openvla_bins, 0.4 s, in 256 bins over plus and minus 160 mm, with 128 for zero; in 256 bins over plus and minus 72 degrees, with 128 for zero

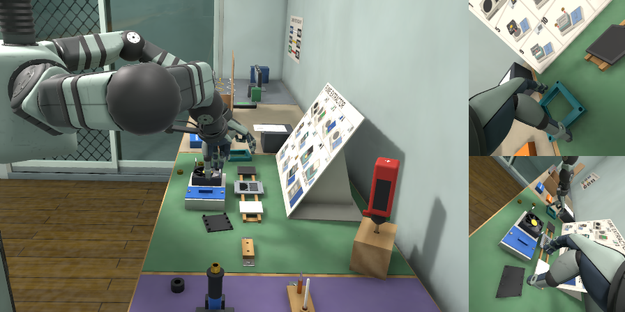R -48 32 917, -4 93 37, 27 -35 90, 57, tips 13 5 105, 20 74 105, 6 74 105, -8 34 55. L 15 -18 1345, -3 93 36, -99 2 -15, 81, tips 12 11 103, 20 -88 105, 6 -89 105, -9 -34 55. Base. Camera 495, 3 -93 -36

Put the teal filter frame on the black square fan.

128 128 128 128 128 128 180 128 128 128 128 128 128 128 128 128 128 128 128 128 133 130 128 128 128 254 128 128 128 128 128 128 128 128 128 128 128 128 128 128 128
